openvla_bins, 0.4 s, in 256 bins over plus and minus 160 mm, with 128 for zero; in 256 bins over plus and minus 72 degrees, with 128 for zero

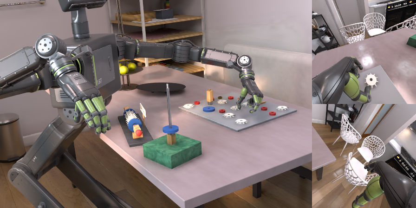R -171 49 1012, 8 95 31, 76 14 -64, 96, tips 15 -12 123, 21 106 124, 4 106 125, -13 107 122, -28 104 102. L 375 28 1622, -30 95 8, -50 -23 83, 37, tips 15 -11 112, 15 -82 113, 6 -44 74, -10 -40 66, -21 -39 60. Base. Camera 604, -8 -95 -30

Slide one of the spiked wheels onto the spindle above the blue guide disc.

128 128 128 128 128 128 255 128 128 128 128 128 128 128 128 128 128 128 128 128 128 128 119 145 128 128 128 128 96 128 128 128 128 128 128 128 128 128 128 128 128 128 128 128 128 128 128
